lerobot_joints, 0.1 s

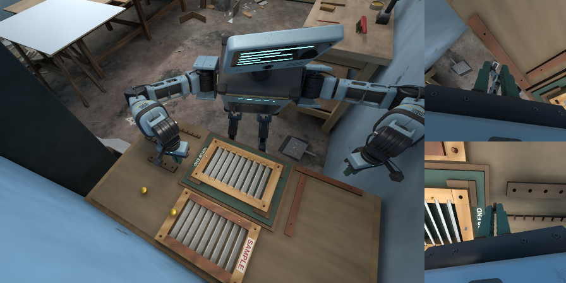R joints 133 56 -83 106 -80 104 54, 492 -296 976, 0 -1 -100, -5 -100 1, 6. L joints 151 70 -103 110 -76 100 61, 453 379 980, 0 0 -100, 35 -94 0, 20. Torso joints 332. Base. Camera 832 -50 1675, -54 -14 -83, -17 98 -6
{"right_j1.pos": 132.7, "right_j2.pos": 55.6, "right_j3.pos": -82.7, "right_j4.pos": 105.8, "right_j5.pos": -79.9, "right_j6.pos": 104.0, "right_j7.pos": 54.4, "right_grip.pos": 6, "left_j1.pos": 151.0, "left_j2.pos": 69.5, "left_j3.pos": -102.8, "left_j4.pos": 110.2, "left_j5.pos": -75.7, "left_j6.pos": 100.0, "left_j7.pos": 61.2, "left_grip.pos": 18, "t1.pos": 331.6, "forward.pos": 0.0, "left.pos": 0.0, "turn_left.pos": 0.0}

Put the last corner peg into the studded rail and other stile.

{"right_j1.pos": 131.4, "right_j2.pos": 47.8, "right_j3.pos": -82.6, "right_j4.pos": 103.7, "right_j5.pos": -80.5, "right_j6.pos": 102.4, "right_j7.pos": 60.0, "right_grip.pos": 0, "left_j1.pos": 151.1, "left_j2.pos": 69.5, "left_j3.pos": -102.7, "left_j4.pos": 110.3, "left_j5.pos": -75.7, "left_j6.pos": 100.0, "left_j7.pos": 61.3, "left_grip.pos": 18, "t1.pos": 331.5, "forward.pos": 0.0, "left.pos": 0.1, "turn_left.pos": 0.0}
